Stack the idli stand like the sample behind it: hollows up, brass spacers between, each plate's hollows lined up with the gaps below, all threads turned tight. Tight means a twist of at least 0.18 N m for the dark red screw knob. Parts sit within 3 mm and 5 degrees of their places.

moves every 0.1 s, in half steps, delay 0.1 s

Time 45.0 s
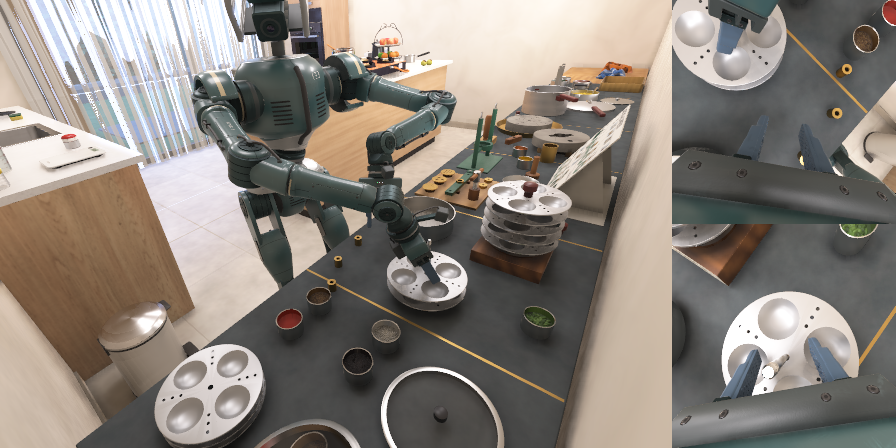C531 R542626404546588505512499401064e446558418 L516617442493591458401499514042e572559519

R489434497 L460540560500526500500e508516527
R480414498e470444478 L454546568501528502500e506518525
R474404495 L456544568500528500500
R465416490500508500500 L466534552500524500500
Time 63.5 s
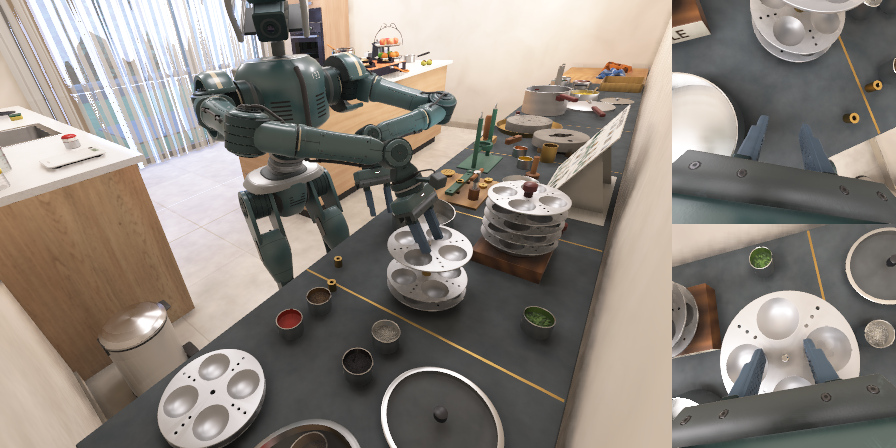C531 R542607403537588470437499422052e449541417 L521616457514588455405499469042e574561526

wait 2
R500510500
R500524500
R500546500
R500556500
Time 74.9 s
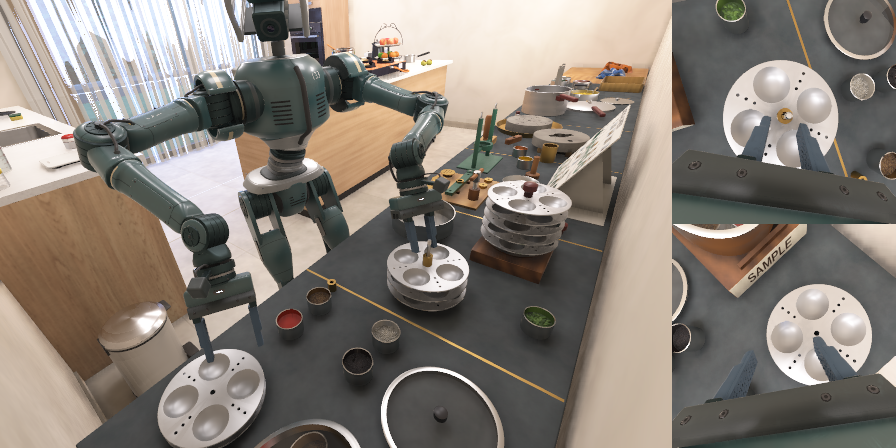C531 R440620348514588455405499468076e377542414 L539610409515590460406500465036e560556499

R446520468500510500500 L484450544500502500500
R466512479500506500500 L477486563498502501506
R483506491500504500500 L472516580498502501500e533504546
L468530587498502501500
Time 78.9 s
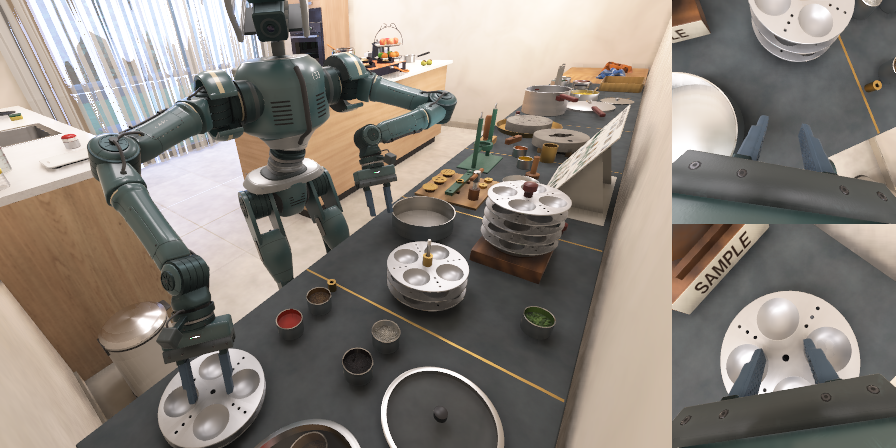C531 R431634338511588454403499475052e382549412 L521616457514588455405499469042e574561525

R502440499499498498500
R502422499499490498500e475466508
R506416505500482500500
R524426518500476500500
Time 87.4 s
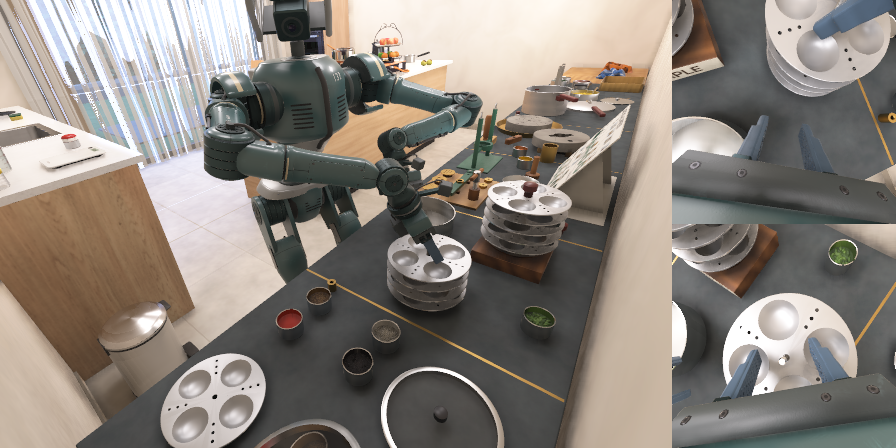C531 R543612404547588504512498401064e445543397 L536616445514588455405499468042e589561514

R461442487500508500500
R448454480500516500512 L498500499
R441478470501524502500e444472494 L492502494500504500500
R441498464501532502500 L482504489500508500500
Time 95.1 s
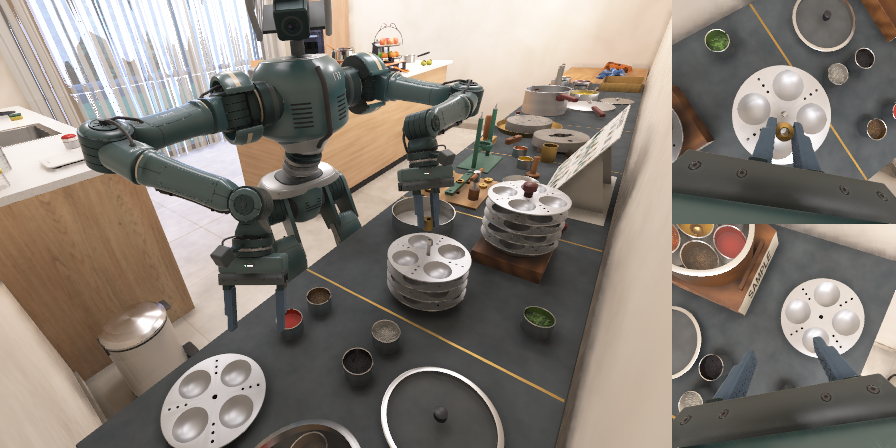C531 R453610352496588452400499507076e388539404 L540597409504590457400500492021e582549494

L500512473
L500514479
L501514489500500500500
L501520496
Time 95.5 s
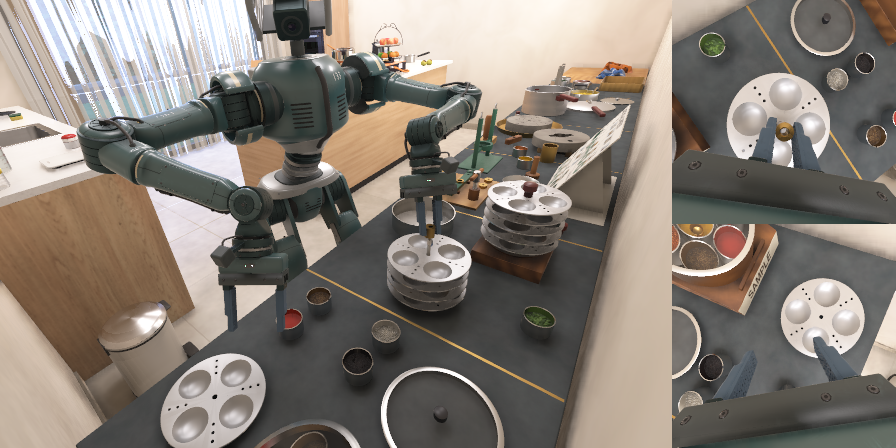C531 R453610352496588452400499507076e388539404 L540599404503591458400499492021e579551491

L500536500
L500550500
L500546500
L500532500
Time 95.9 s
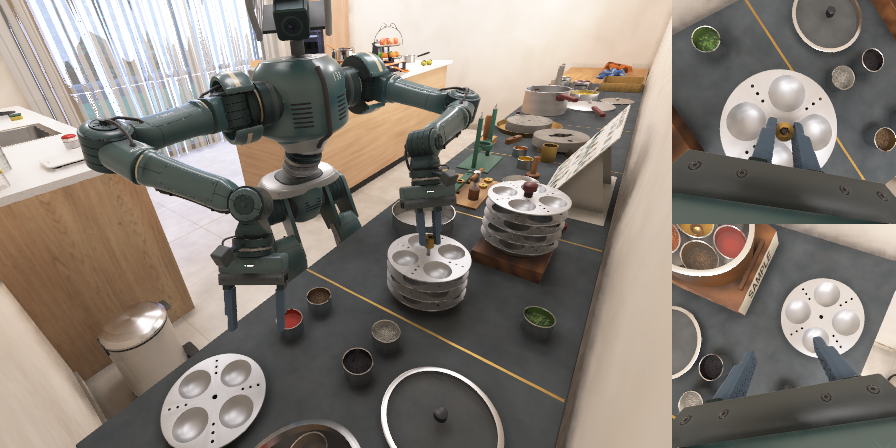C531 R453610353496588452400499507076e388539404 L541607404503591458400499492021e578554491

L498514501
L500504500500500500515
hold
hold
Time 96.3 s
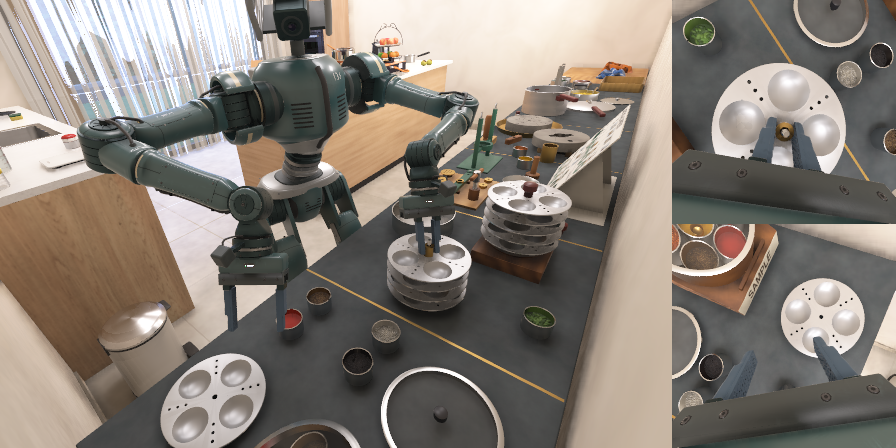C531 R453610353496588452400499507076e388539404 L541611404503591458400499492025e578556491

hold
hold
hold
R493506496500506500500 L498494507
R483514491500512500500 L498486515
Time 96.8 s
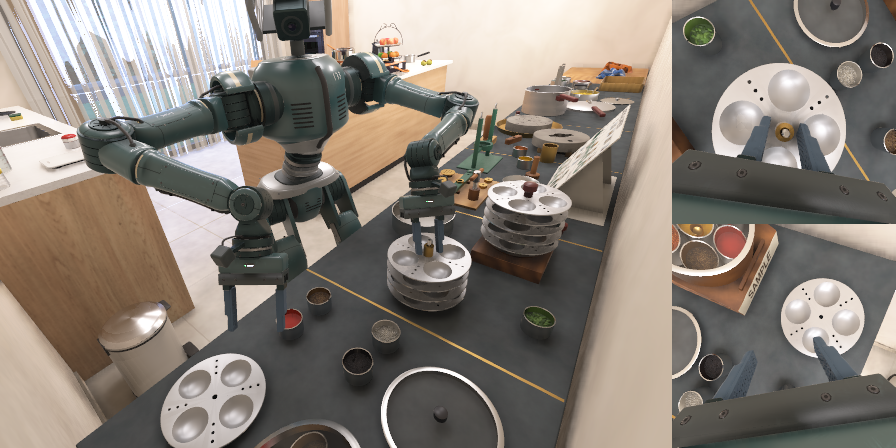C531 R453610352496588452400499507076e388539404 L541611404503591458400499492036e578556491

R468526483500520500500 L499470525
R455538476500528500500 L501456531
R446546473500534500500 L507438529500496500500e520460517
R443548471500536500500 L519428528500492500516e521458521
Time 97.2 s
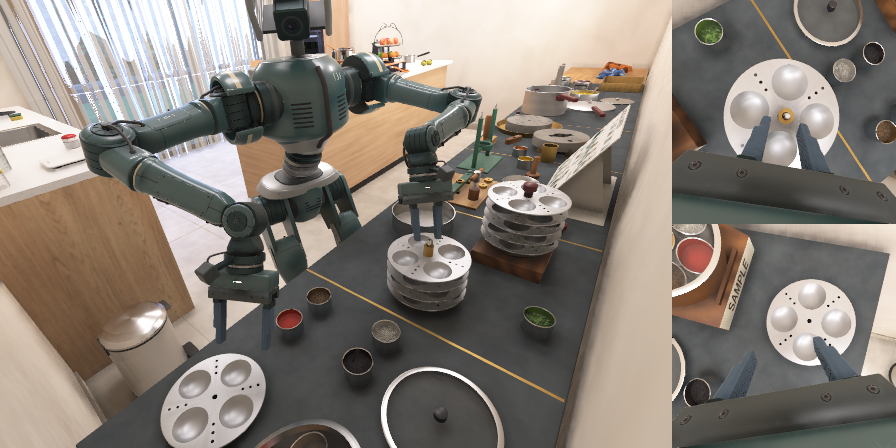C531 R445617348488588454403499524076e388541404 L541604409503590458400499491036e581554494

R443546471500534500500 L544434528498484501500e524468532
R449540476500530500500 L571452533498476501500e528476544
R463530482500524500500 L588470534498472499500
R478520488498516501500 L595482536498470499500
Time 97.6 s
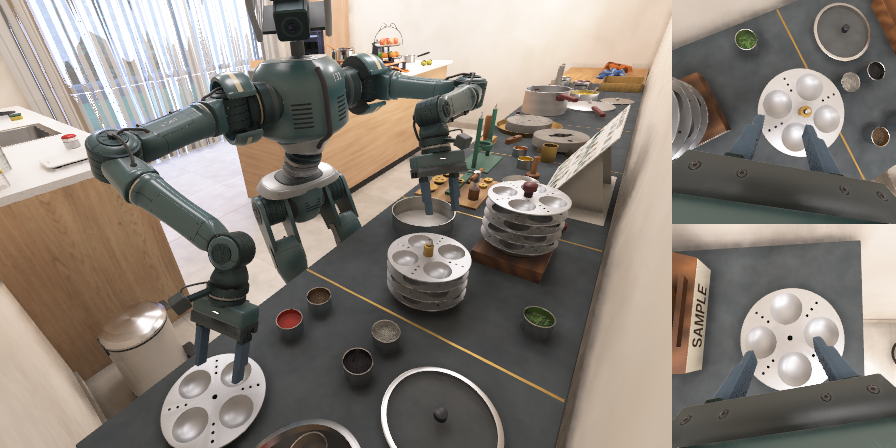C531 R433626343477588458412499547076e389544403 L552591416509590457403499478052e586546501

R490508495 L595492538498470499500
R496502499 L595500538498470499500
L591506537498470499500
R500500500 L581508532498474499500
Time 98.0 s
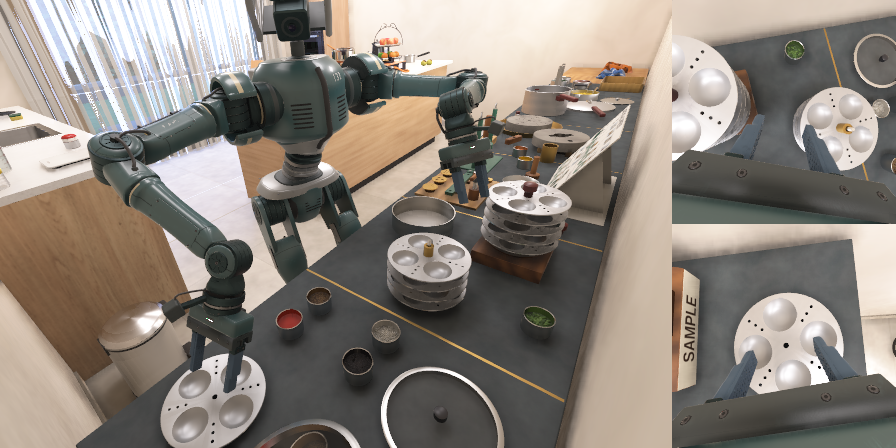C531 R431627342475587458414499551076e390545403 L572590424519589458410499457052e592546514

L550506520498484499500
hold
L500500500500498500500
hold
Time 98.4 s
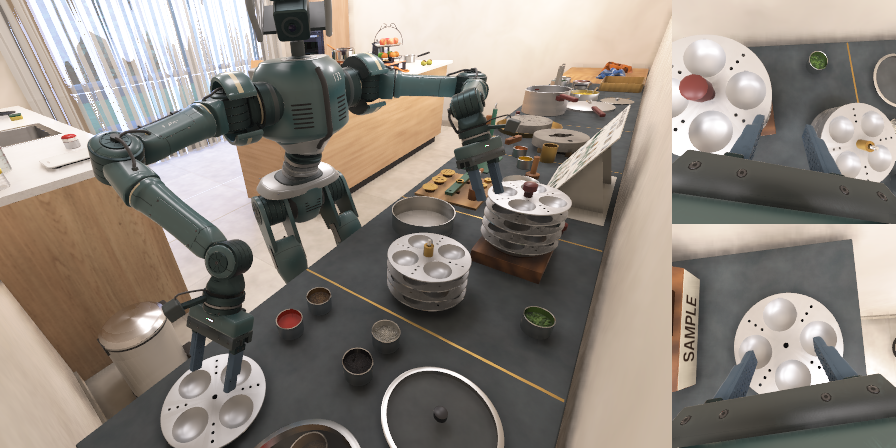C531 R431627342475587458414499551076e390545403 L581591428524588459415499448052e594546521

hold
R493522485502500499500
R486542475
R488548481
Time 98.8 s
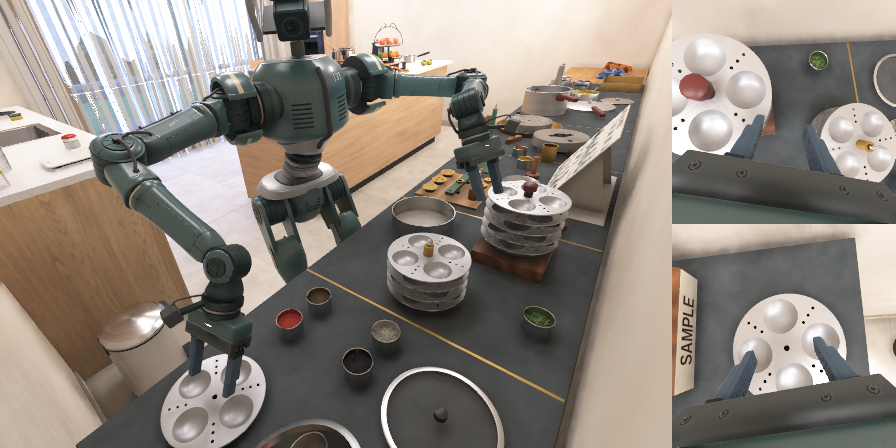C531 R430631340475588459414499551076e391546402 L581591428524588459415499447052e594546520

R496540493
R500526500
R500516500
R500508500
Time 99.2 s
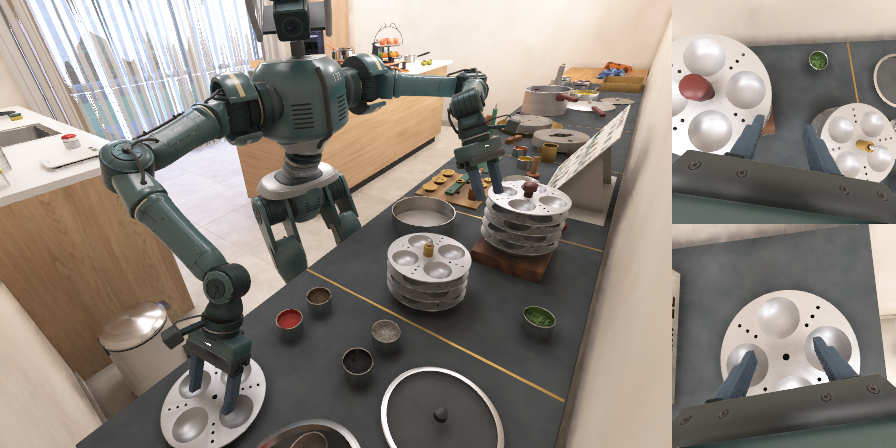C531 R429638338475588459414499551076e394549401 L581591428524588459415499448052e594546520

hold
hold
R500500500500500500460
R500500500500500500460
R500500500500500500460
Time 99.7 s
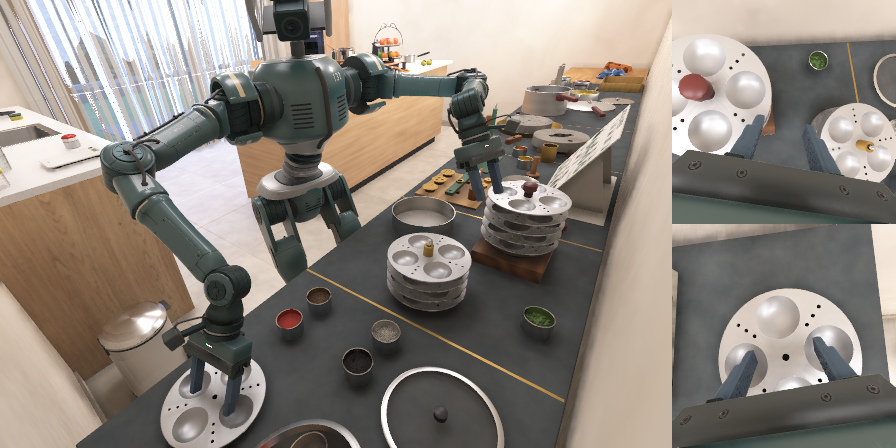C531 R429639338475588459414499550071e394550401 L581591428524588459415499448052e594546520

R500502500500500500460
R501508502502500499460 L499500498
R498508501502500499490e502494499
R498508501502500499490
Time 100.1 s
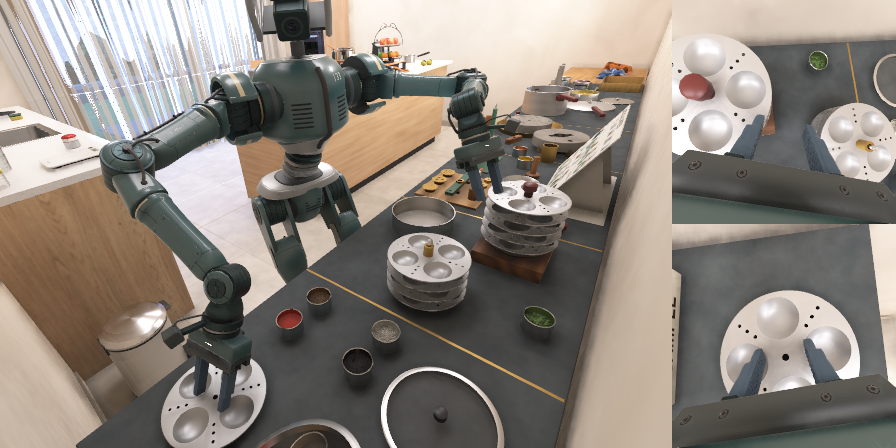C531 R429638338475588459414499551052e394550401 L581591428524588459415499448052e594546520

R500508500500500500490
hold
hold
hold
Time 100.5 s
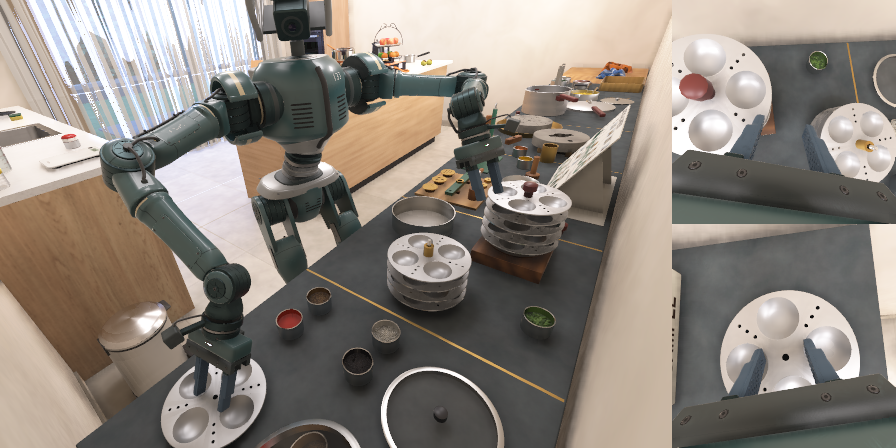C531 R429638338475588459414499551052e394549401 L581590428524588459415499448052e594546520

hold
R498496501
R501482502
R502456501500498500500
R505436509500496500500
R517428528500488500500
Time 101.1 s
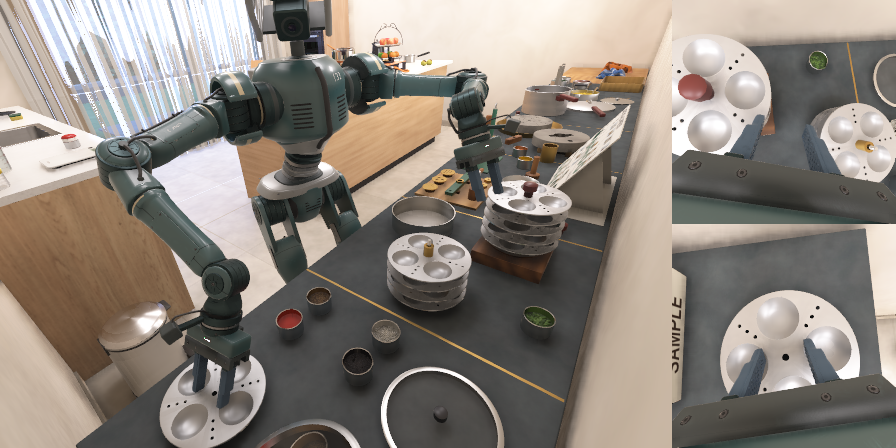C531 R429634338476588459413499550052e392547402 L581590427524588459415499448052e594546520

R530428550500480500500
R540428563500474500500
R542428569500472500500
R544428570501470502500
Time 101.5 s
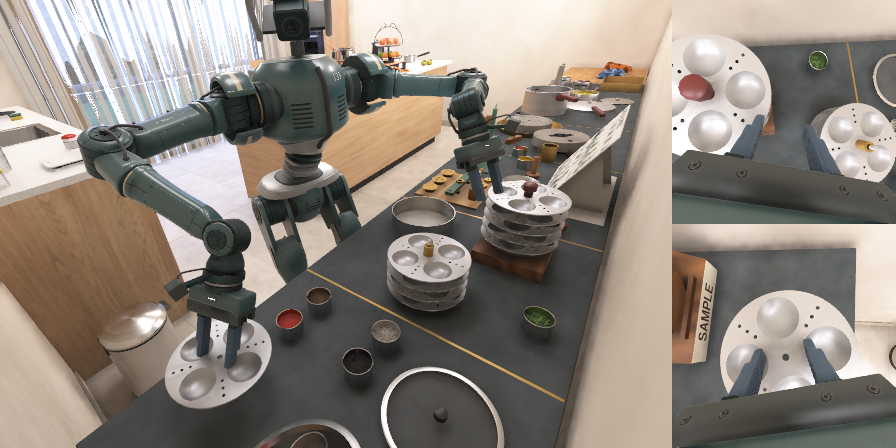C531 R435618347481588456408500538052e384542406 L581590428524588459415499448052e594546520

R547432572501470502500
R552436570502470499500e490480509
R558440566502470499500
R564448560500468500500
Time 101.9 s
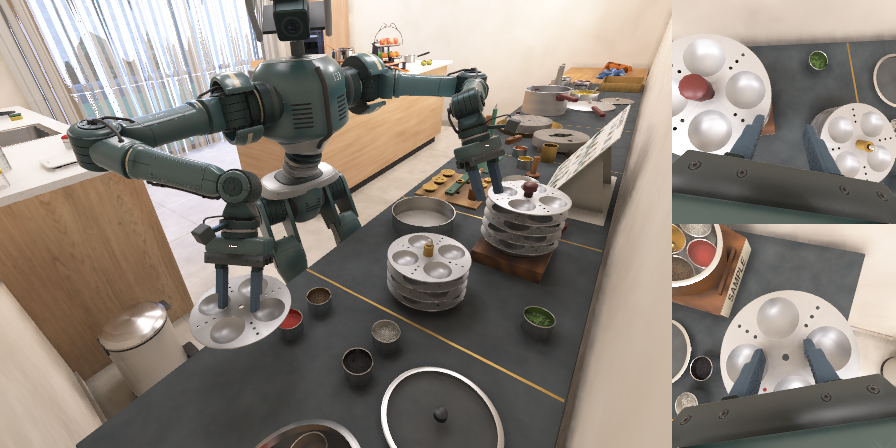C531 R445604362491588453402499517052e380539409 L581590428524588459415499448052e594546520

R570456558500468500500
R576464552500470500500
R583470548502470499500
R591478544500470500500e565480468
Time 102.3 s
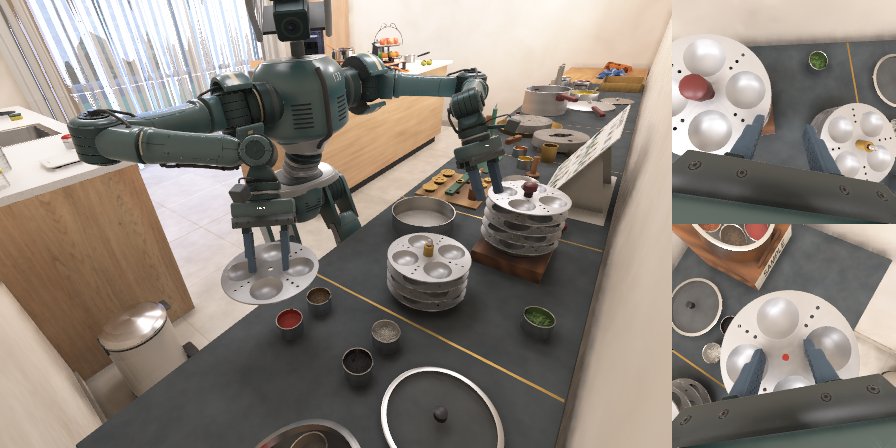C531 R460594375502588452400499494052e384536406 L581590428524588459415499448052e594546520

R598484541500468500500e574476467
R603492536500470500500e582480469
R606498533502470499500e590488473
R608500532500470500500e589490477
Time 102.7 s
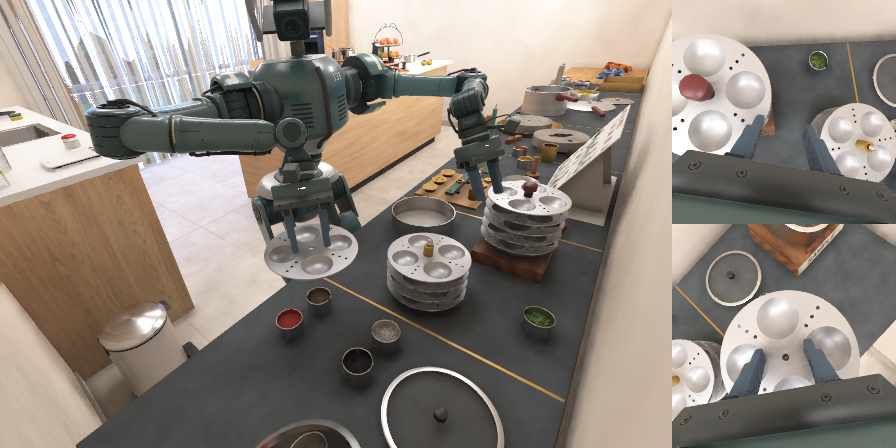C531 R478590383511588454403499475052e400532399 L581590428524588459415499448052e594546520

R608498532499470498500e589492483
R610498532499468498500e589492490
R610498532500470500500
R610500532500470500500
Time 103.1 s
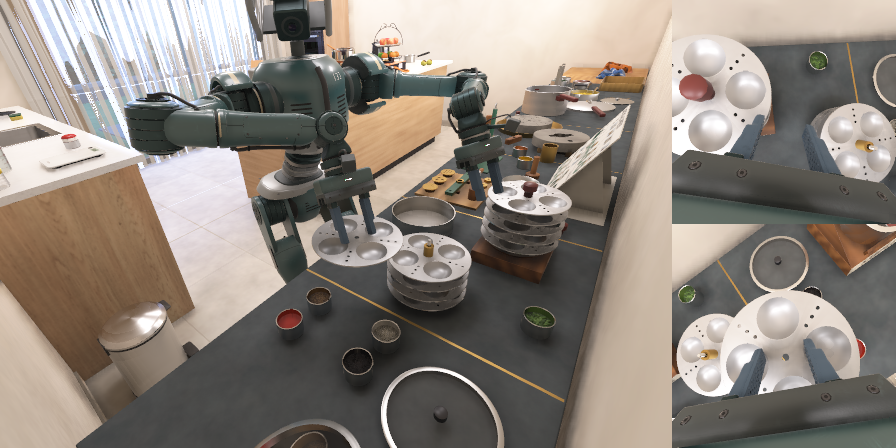C531 R501590390521588458411499454052e420530395 L581590428524588459415499448052e594546520

R608500532499470498500
R608500532499468498500
R606500533499470498500
R590508527500472500500e570504516
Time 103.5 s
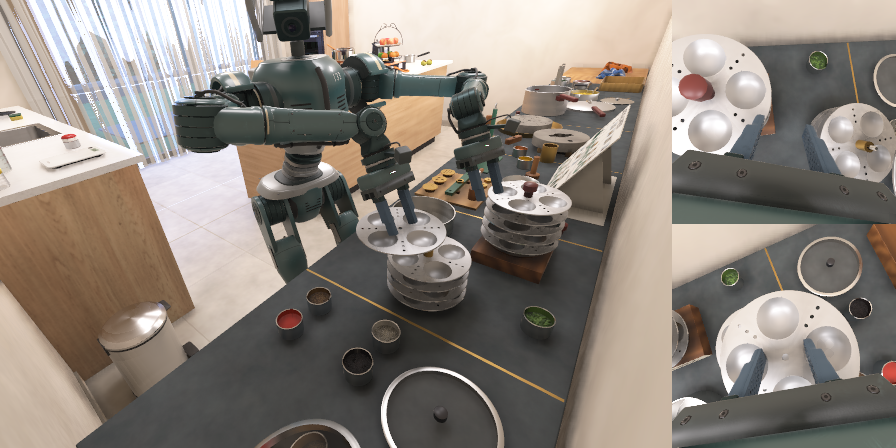C531 R528590397531588464426499433052e439531396 L581590428524588459415499448052e594546520

R567522521500478500500
R536532510499488498500
R511538501
R499530498
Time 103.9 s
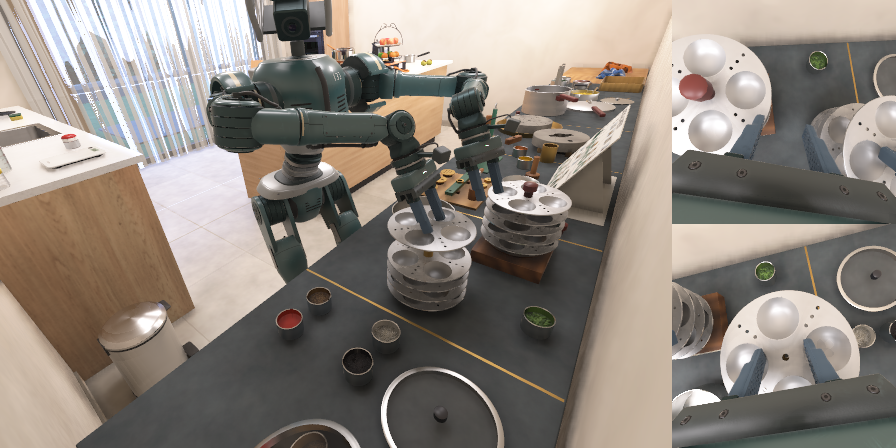C531 R543595402536588470438499422052e451533399 L581590428524588459415499448052e594546520

R499518498500500500500
R500508500
hold
hold
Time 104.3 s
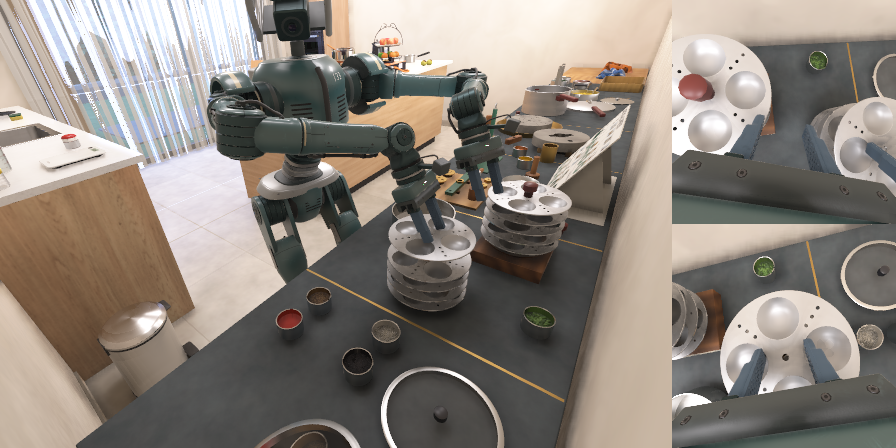C531 R543599402536588470438499422052e452536399 L581590428524588459415499448052e594546520

R497504503
R497510503
R497516503502500499500
R498516501
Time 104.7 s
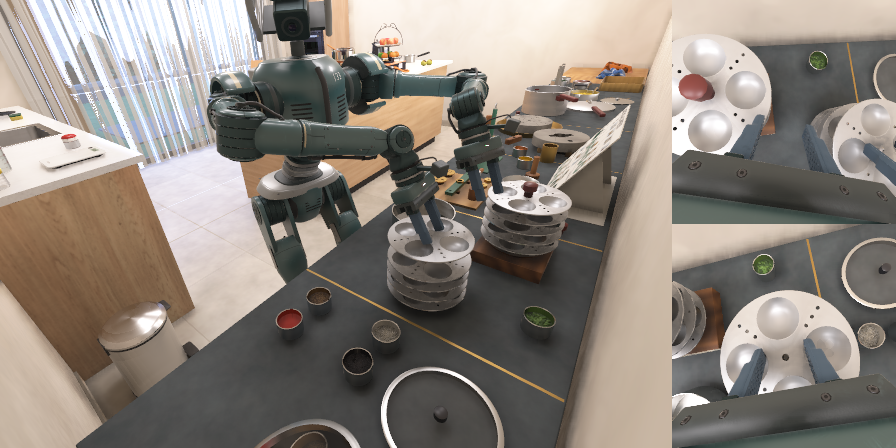C531 R542601403536588470438499422052e452536399 L581590428524588459415499448052e594546520

R500518500
R500518500
R500518500
R500516500
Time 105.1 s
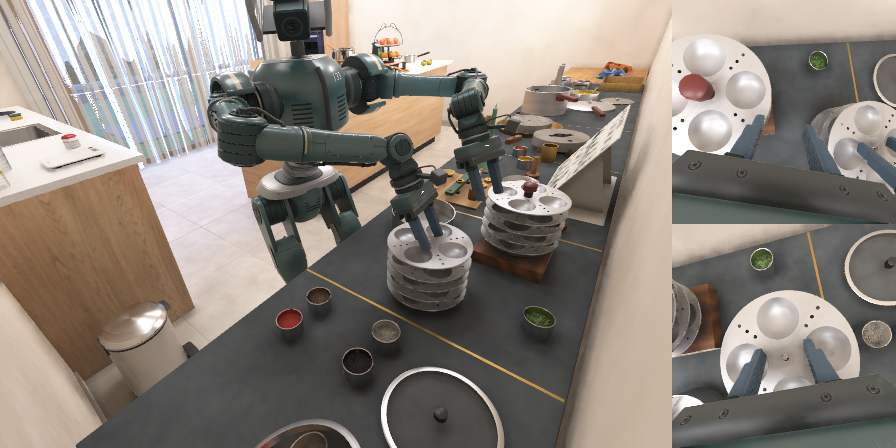C531 R542605403536588471438500422052e452539399 L581590428524588459415499448052e594546520

R500510500
hold
hold
R500500500
R500500500500500500512
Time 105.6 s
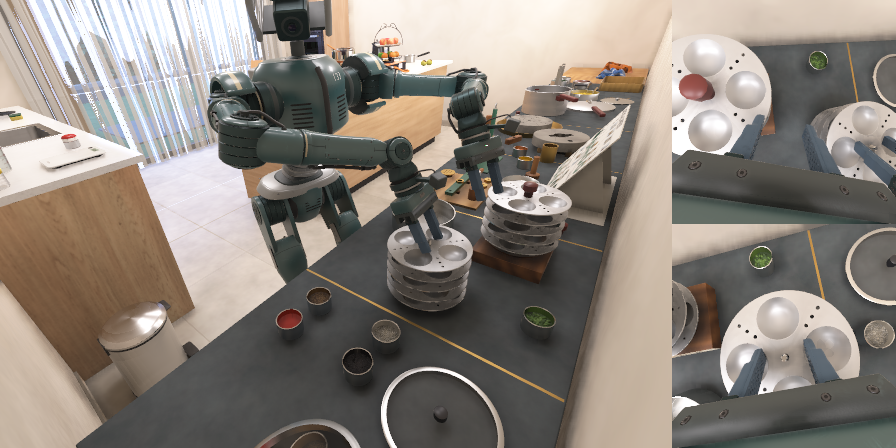C531 R542606402537588470438499422052e452540399 L581590428524588459415499448052e594546520

R500498500
hold
hold
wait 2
R500492500 L509488503
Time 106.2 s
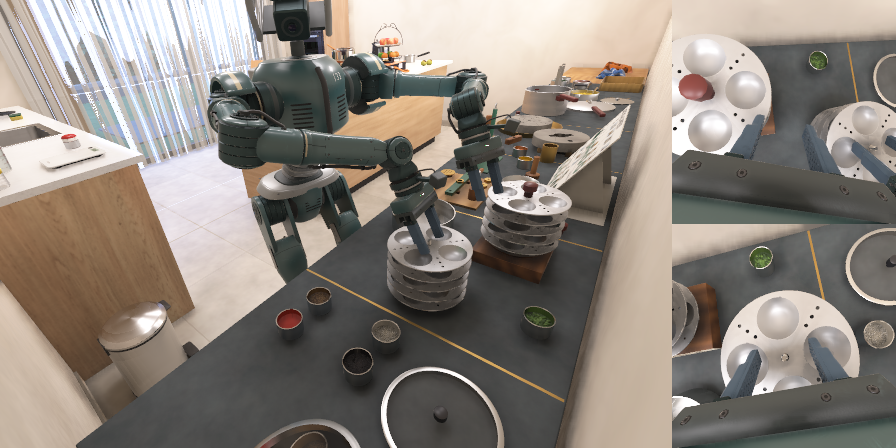C531 R542606403537588470438499422064e452540399 L581590428524588459415499448052e594546520

R498482501 L521474508
R494464506 L541454517
R485450511 L556442527
R466444512 L573448534500498500500
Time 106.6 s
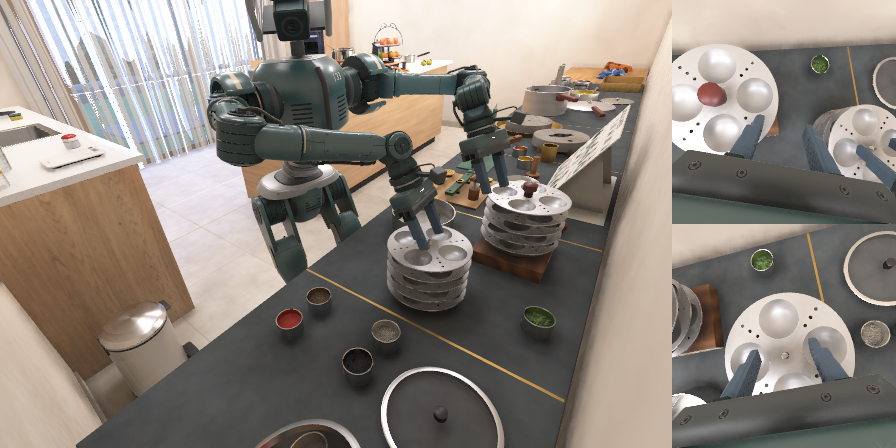C531 R542602403537588470438500422064e451538399 L585585429524588459415499448052e594544523

R448450509500504500500e455464491 L584466537e506482548
R429476492500508500500e438474488 L594484541
R413506476501510502500 L599494543500498500500
R405520468501512502500 L601500545
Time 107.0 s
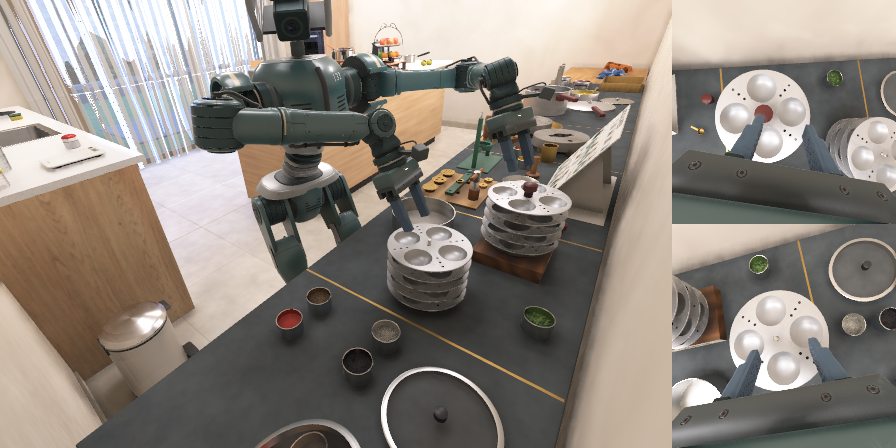C531 R531593404536588469436500423064e441531397 L602577437524588459415499447052e596541534

R406524466500512500500 L599500543
R410532467500512500500 L599502545499498498500
R416542471500512500500 L597504544
R425552473500512500500e435524505 L591512539500498500500
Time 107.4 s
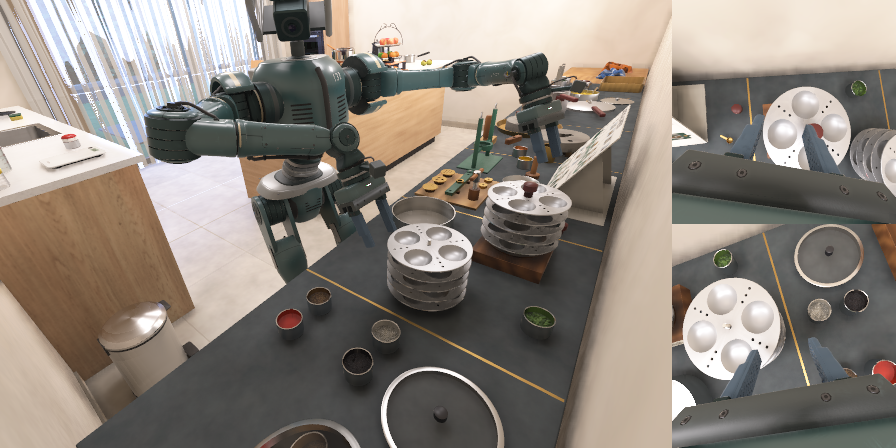C531 R511598397533588466429500429064e422534395 L624577447525588460416499446052e596542542

R437556477500512500500e447518506 L582520536500498500500
R453544483501508502500e462518505 L570532531
R470528490501506502500e480516504 L561546528501498498500
R488514495e490508501 L546562520502496499500
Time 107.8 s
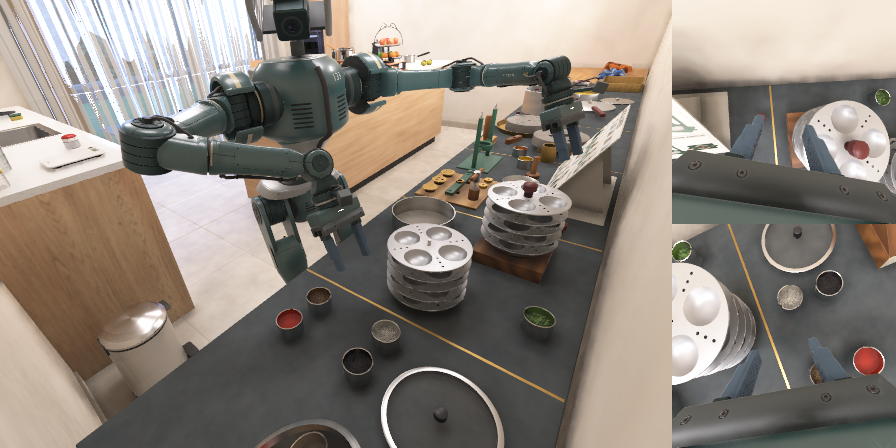C531 R497608392531588464424500435064e410539396 L642581455525588460416498445052e596543544

R498504499e500500500 L534570515
Re502496499 L522586510
L514596506
L505604503499498498500
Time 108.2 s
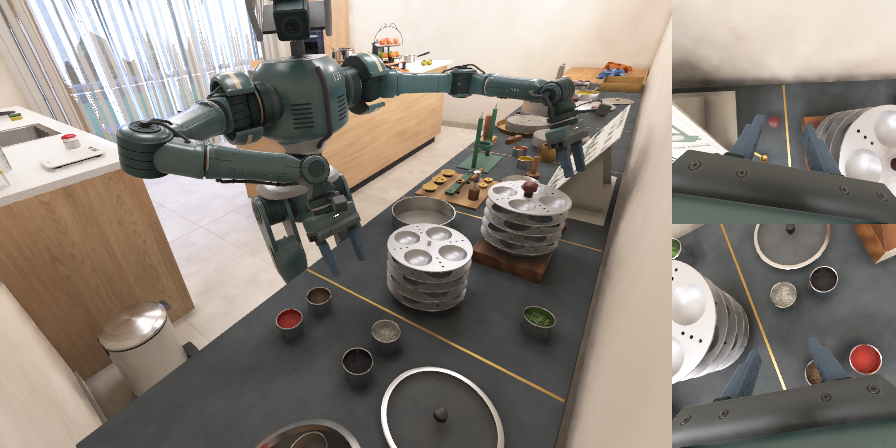C531 R496610392530588463423500436064e409540396 L650596458526588461417499444052e595547544

L502604499
L500596500500498500500
L500584500
L498560501
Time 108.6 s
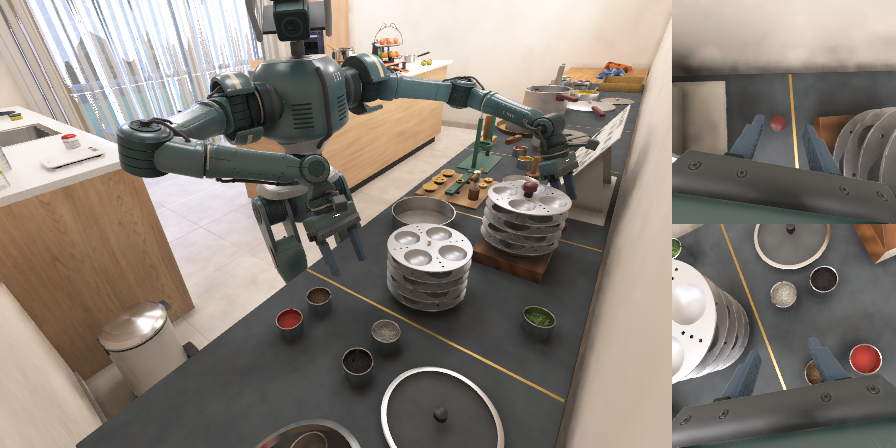C531 R496610392530588463423499436064e409539396 L651618459526588461418499442052e595555541

L498536501
L500514500
hold
hold
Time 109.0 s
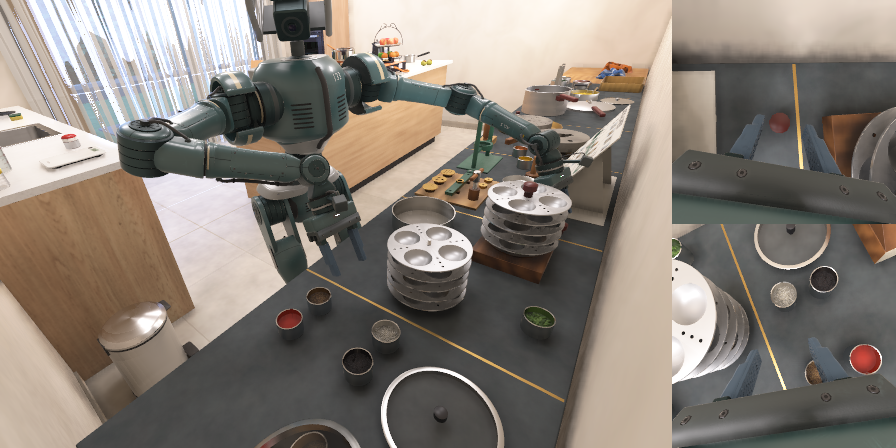C531 R496610392530588463423499436064e409539396 L650627459527588461418499442052e594559539

hold
L504506499500486500500
L509512495499472498500
L509518495499470498500
L508522498500476500500e499502482
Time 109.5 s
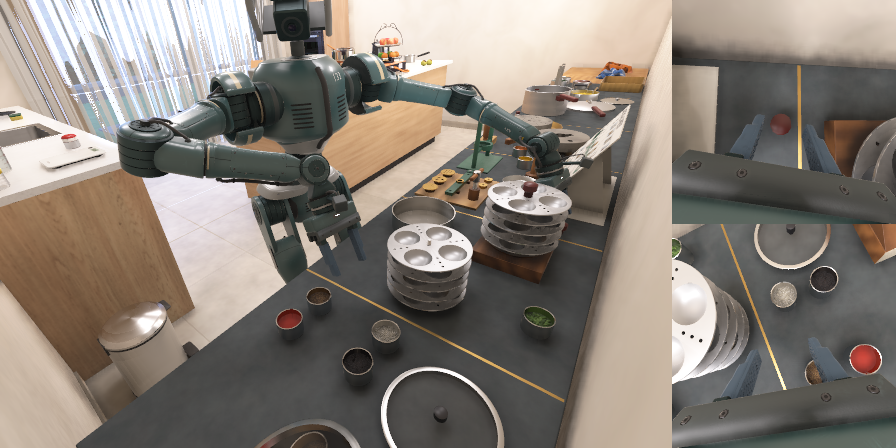C531 R496610392530588463423499436064e409539396 L651628459529588463422499437052e594559538

L504530499500486500500
L503532497
L500528500500498500500
L500518500
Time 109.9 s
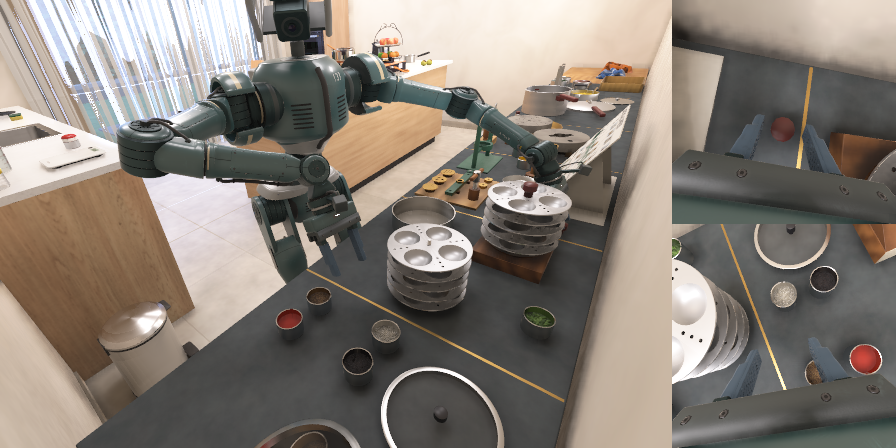C531 R496610392530588463423499436064e409540396 L653634458535588468433499426052e593561534

L500508500
hold
L500500500
L500500500500500500460
L500500500500500500460
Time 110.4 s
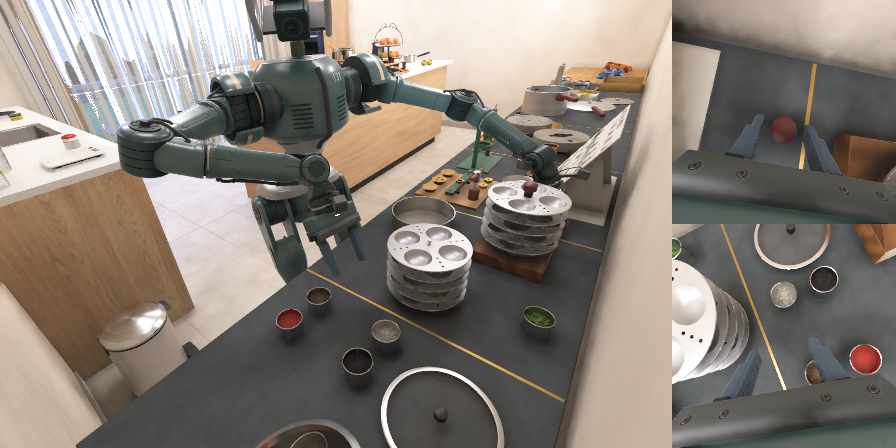C531 R496610392530588463423499436064e409539396 L653637458535588468433499426052e593562533

L500500500500500500460
L500500500500500500460
L500500500500500500467
hold
